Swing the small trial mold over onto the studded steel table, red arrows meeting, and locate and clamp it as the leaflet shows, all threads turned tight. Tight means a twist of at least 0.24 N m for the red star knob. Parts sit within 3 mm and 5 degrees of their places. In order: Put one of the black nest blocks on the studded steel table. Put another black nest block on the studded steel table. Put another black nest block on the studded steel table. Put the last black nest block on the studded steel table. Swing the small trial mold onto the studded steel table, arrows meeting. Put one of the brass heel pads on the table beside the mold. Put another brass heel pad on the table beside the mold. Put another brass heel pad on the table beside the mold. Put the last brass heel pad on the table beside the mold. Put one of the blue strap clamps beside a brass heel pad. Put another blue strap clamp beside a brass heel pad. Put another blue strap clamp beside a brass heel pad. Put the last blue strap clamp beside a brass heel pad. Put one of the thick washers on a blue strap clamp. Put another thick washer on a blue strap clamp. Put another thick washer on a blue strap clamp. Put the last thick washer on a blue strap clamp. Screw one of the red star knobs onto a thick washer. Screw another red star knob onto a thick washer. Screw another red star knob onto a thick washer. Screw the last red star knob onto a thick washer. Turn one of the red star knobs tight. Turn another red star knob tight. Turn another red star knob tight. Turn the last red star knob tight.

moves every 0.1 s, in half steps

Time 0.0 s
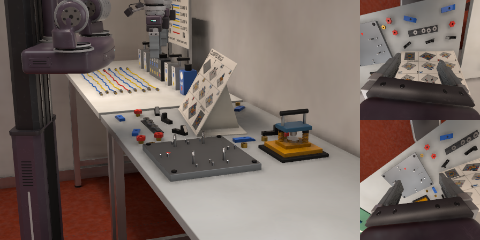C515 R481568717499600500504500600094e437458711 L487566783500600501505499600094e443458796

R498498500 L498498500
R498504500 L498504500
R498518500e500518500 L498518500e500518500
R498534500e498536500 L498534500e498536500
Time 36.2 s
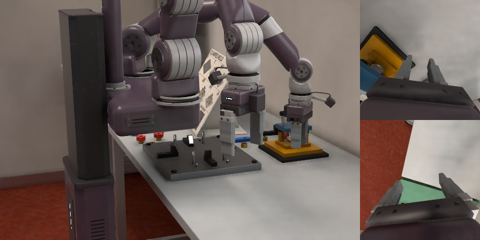C515 R533593542500600500566500575094e513480578 L591630664500600499448499415042e541528677

hold
hold
hold
hold
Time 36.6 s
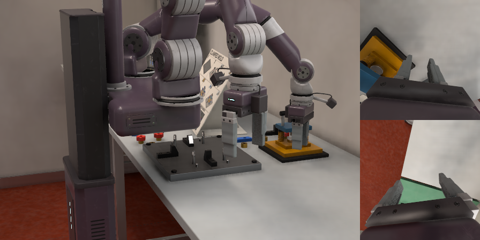C515 R534593541500600500566500575094e513480577 L592631664500600499448499415042e541528677

L496476522500496500500
L495452542500490498500
L495430562500486498500
L492418576502484500500
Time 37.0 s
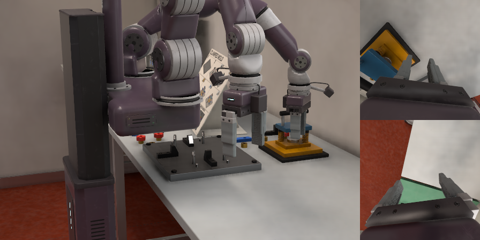C515 R534593541500600500566500575094e513480577 L591624670501600499452500412042e538520682

L490418587502480502500
L489428597500478502500
L490454610500476502500
L488482621502472500500
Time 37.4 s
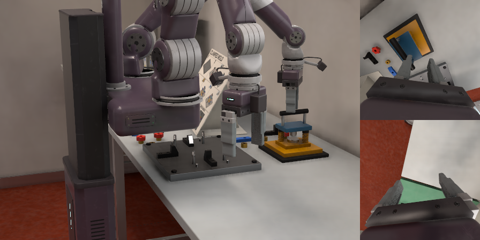C515 R534593541500600500566500575094e513480577 L590608692501600499468499405042e534510693

L488504623502472500500
L488518623500472500500
L489538617500474500500
L489552614502474500500
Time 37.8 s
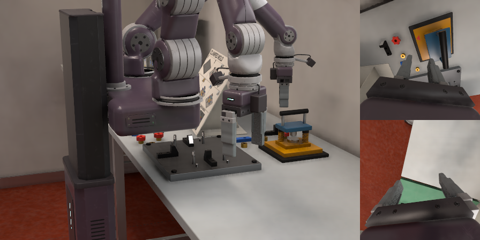C515 R534593541500600500566500575094e514481577 L588612717501600499487499401042e534512707

L487560611502474500500
L488562609502476500500
L488560605502476500500
L491556598502478500500
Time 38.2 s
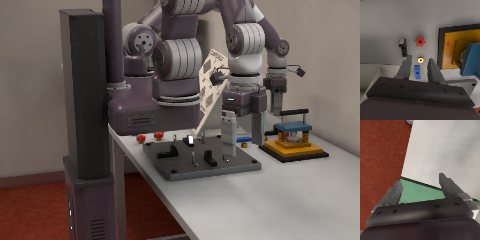C515 R534593541500600500566500575094e514481577 L586625740500600499505499400042e536524721

L493546580502482498500
L494534558502486498500
L494518534
hold
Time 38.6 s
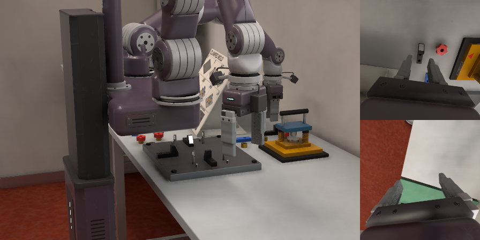C515 R534593541500600500566500575094e513481577 L585632753500600499516500401042e536533729

hold
hold
L494522497500496500500
L492542495500494500500
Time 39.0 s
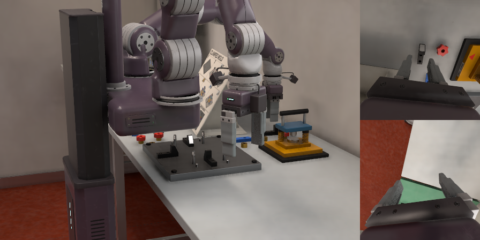C515 R534593541500600500566500575094e513480577 L585634753500600500517500401042e536534729

L491552495500494500500
L492546495500494498500
L494538497
L496526500
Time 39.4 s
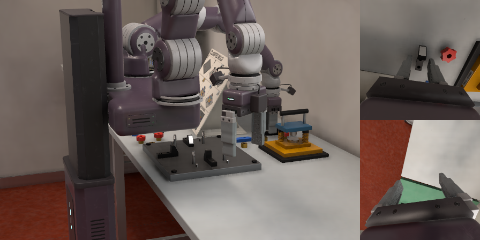C515 R534593541500600500566500575094e513481577 L584644752500600500520500402042e537541729

L498512500
hold
hold
L498498500500500500460
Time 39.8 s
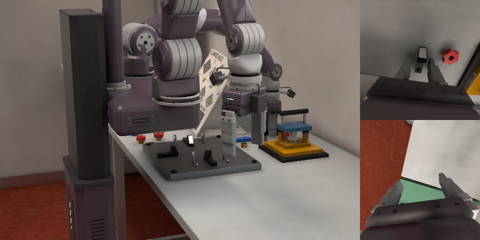C515 R534593541500600500566500575094e513481577 L584646752500600500520500402042e537542729

L498498500500500500460
L498498502500500500463
hold
hold
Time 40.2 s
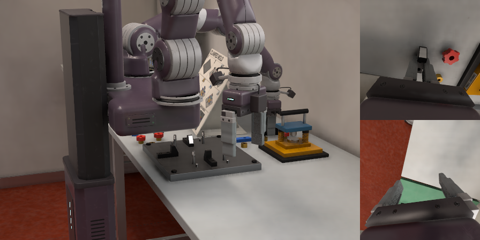C515 R534593541500600500566500575094e513481577 L584646752500600500520500402018e537542729

hold
L498468500
L496438496502504500500
L488422483500524500500
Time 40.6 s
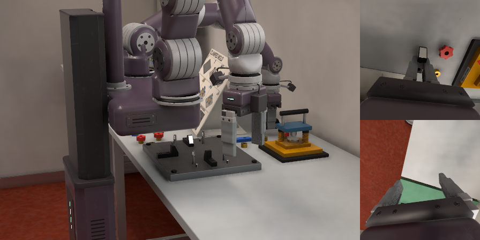C515 R534593541500600500566500575094e513480577 L583638751501600501517501401018e537537728

L475424469500546500500
L465450454500568500500
L456476441500586502500
L455492437500594502500
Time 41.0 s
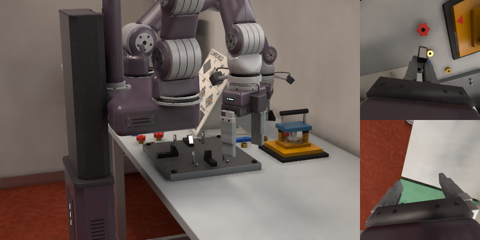C515 R534593541500600500566500575094e513481577 L576629741501600501464501407018e533522723

L453494436500596502500
L453494436500594502500
L453492436498594502500
L453492436498594502500
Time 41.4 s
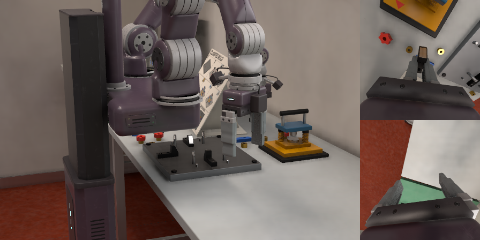C515 R534593541500600500566500575094e514481577 L567628727501600500412501452018e530514716

L451494436500596500500
L451494436500596500500
L453494436500596502500
L453494436500594502500
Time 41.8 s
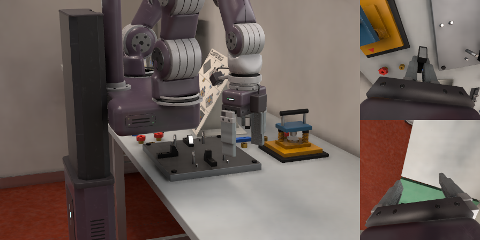C515 R534593541500600500566500575094e514481577 L558627715501600500401501512018e526509708

L453494436498594502500
L453494436498594502500
L455496439500594502500
L454502441500592500500
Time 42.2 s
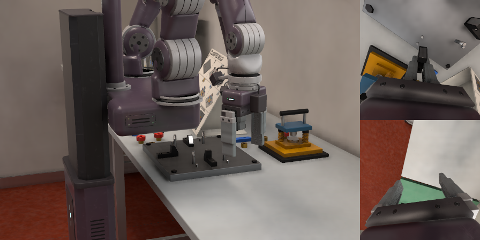C515 R534593541500600500566500575094e514481577 L549627702500600500431500573018e523505700

L460510447498582500500
L470530462498556502500
L482542482500530502500
L492530495500512500500
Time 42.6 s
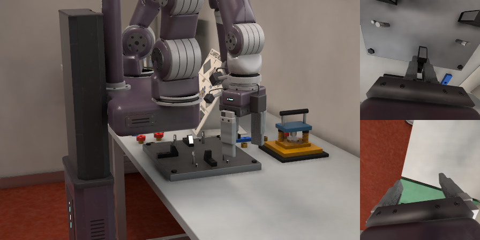C515 R534593541500600500566500575094e514481577 L543633693499600500469500595018e525508694

L498510500
hold
hold
hold
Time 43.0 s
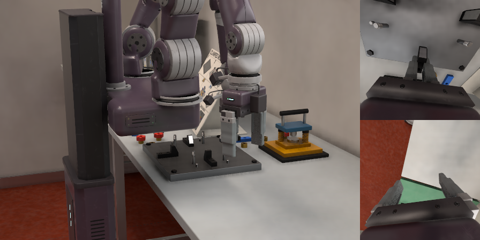C515 R534593541500600500566500575094e514481577 L543634693500600500470500595018e525509694

L498504502
L496508502
L496510500
L496508500
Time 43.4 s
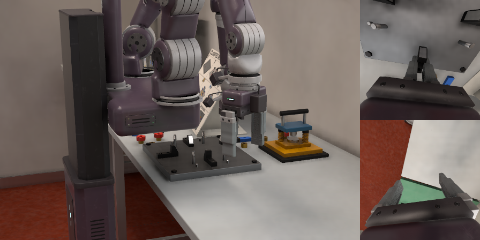C515 R534593541500600500566500575094e514481577 L542636693499600500470500595018e526511694

L494508501500502500500
L494510501
L496510502
L498510502
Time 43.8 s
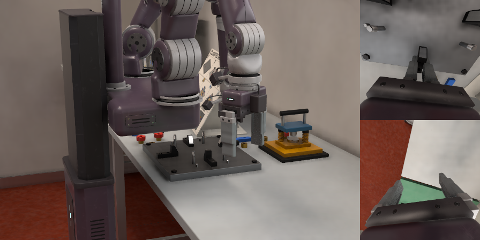C515 R534593541500600500566500575094e514481577 L542638693499600500470500596018e527513694

L500510502
L498510502
L498510502
L498510502
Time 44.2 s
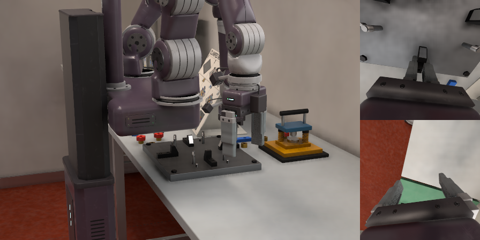C515 R534593541500600500566500575094e514481577 L542640693499600500470500596018e528515694

L498510502
hold
hold
L498498502
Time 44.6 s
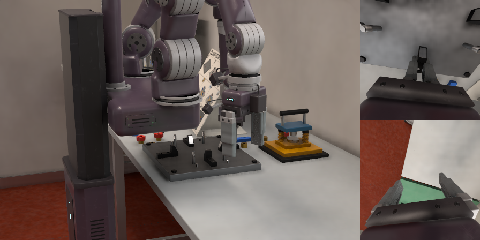C515 R534593541500600500566500575094e514481577 L542641693499600500470500596018e529516694

hold
hold
hold
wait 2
R498498502500500500460 L500500502500500500513
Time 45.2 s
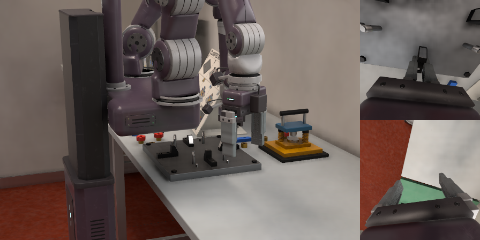C515 R534593541500600500566500575094e514481577 L542641693499600500470500596020e529516694

R498498502500500500460
R498498502500500500460 L498498500
R498498502500500500472
L498498502
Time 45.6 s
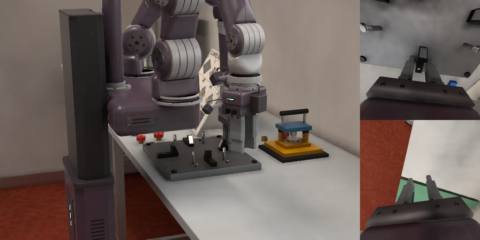C515 R534593541500600500566500575033e514481577 L542641693499600500470500596031e529516693

hold
hold
hold
L498484502
L500456500500500498500
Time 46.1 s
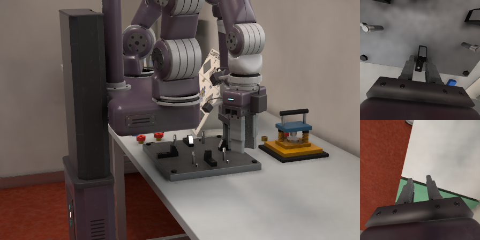C515 R534593541499600500566500575034e514481577 L542640693499600500470500596031e528514694

L506430501500510498500
L516416504500526500500
L529424507500546500525
L545446511500568500500
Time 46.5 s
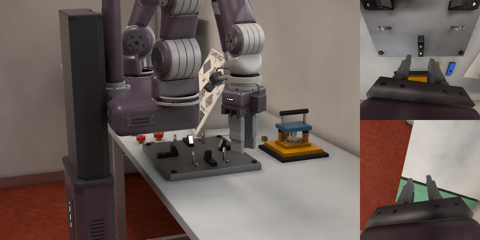C515 R534593541500600500566500575034e514481577 L546623694501600500495500600056e520502694

L557464516500584500500
L560472521500590502500
L556474520500588500500
L556472522500590500500
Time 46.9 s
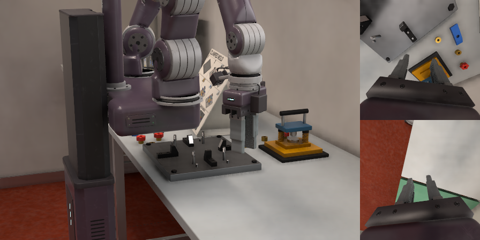C515 R534593541499600500566500575034e514481577 L559616698500600499557501582056e521501696

L554472520500590500500
L556472518500590498500
L557474516500588498500
L559476513500588498500
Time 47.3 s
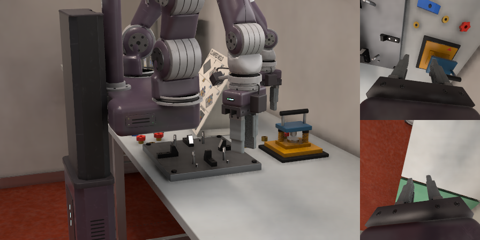C515 R534593541500600500566500575034e514481577 L572611701499600499596501529056e525502698

L560478507500588498500
L558482501500588498500
L555486494500588498500
L554488488500586498500
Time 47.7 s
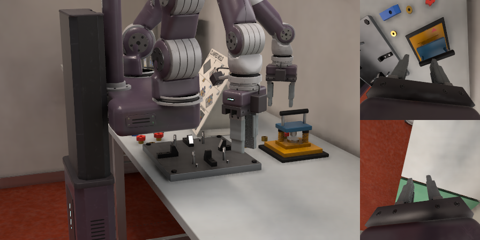C515 R534593541500600500566500575034e514481577 L584607701499600500593501465056e530506698

L546490485500574498500
L534492486500558498500
L519494490500538498500
L506496497
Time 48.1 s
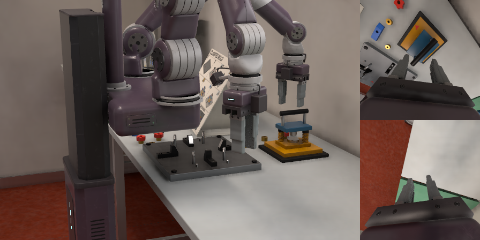C515 R534593541499600500566500575034e514481577 L591606698499600501575502434056e534511696

L500496500498502498500
L498498502
hold
hold
hold
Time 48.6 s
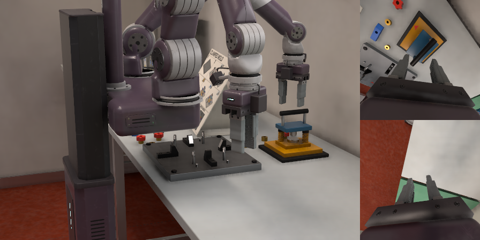C515 R534593541499600500566500575034e514481577 L591606698499600500574500433056e534510696

R496496504
hold
hold
hold
hold
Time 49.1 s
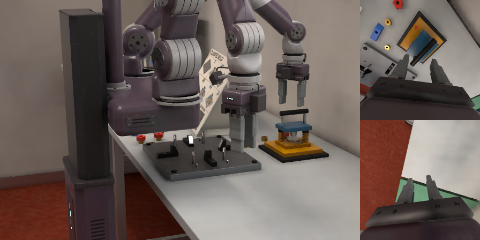C515 R534593541499600500566500575034e513480577 L591606698499600500574500433056e534510696

L507512511500502500500
L514526520
L510540515500504498500
L501548508
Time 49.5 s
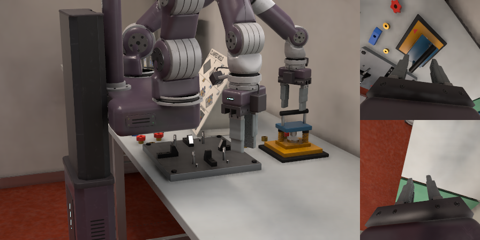C515 R534593541499600500566500575034e513480578 L593610700499600500573501432056e537515698

L498544502500502498500
L498532500500498498500
L496518502500484500500
L496506502500466500500
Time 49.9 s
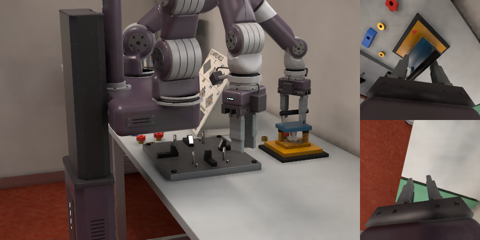C515 R534593541499600500566500575034e513480578 L593619700500600500576500434056e539520698

L498498502500452500500
L498496502500444500500
L498498504500440500500
L499498508500438498500
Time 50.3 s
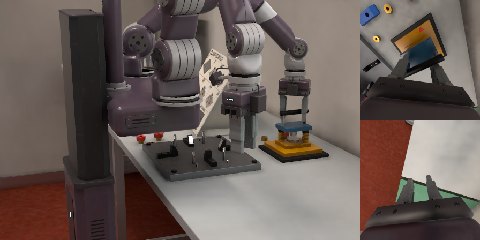C515 R534593541499600500566500575034e513480578 L593619699499600501594501467059e539520697

L499498508500436500500
L498498504500434500500
L496498500500432500495
L496498498498432500500
